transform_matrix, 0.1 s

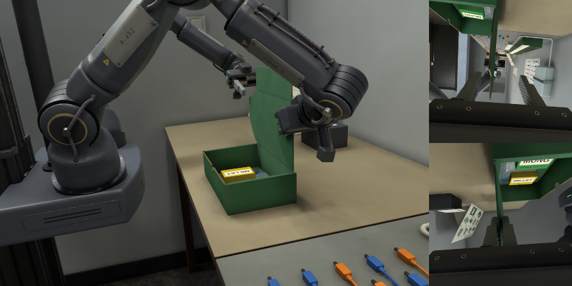R 508 -231 965, 0 87 -50, -100 0 0, 7. L 537 44 1024, -2 -95 -30, 100 -2 0, 65. Base. Camera 179 -904 1173, 22 93 -29, 97 -25 -8
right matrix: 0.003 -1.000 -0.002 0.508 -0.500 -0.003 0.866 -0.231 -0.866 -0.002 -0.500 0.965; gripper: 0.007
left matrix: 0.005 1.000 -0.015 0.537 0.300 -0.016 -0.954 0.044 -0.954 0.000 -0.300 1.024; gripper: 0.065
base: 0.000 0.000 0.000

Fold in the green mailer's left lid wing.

right matrix: 0.003 -1.000 -0.002 0.508 -0.499 -0.003 0.867 -0.230 -0.867 -0.002 -0.499 0.965; gripper: 0.000
left matrix: 0.004 1.000 -0.020 0.571 0.155 -0.020 -0.988 0.059 -0.988 0.001 -0.155 1.012
